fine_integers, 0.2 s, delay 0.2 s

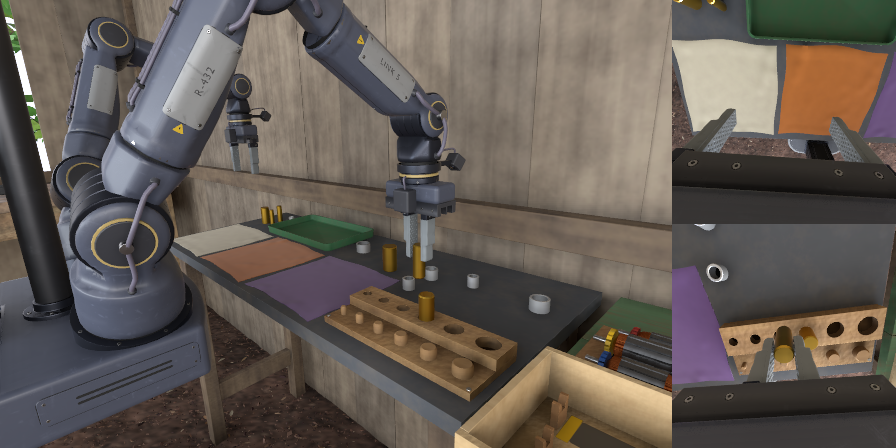R 478 -329 130, 0 0 -100, 0 -100 0, 22. L 478 321 233, 0 0 -100, 0 -100 0, 110. Base. Camera -17 -752 359, 58 77 -26, 79 -62 -6
47819,-32944,13038,-31408,5,-34,2151,47799,32118,23329,-31411,-4,34,11000,0,0,0

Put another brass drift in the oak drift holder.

44975,-31793,9685,-31403,7,38,1676,47798,32115,23327,-31412,-4,11,11000,1,0,0
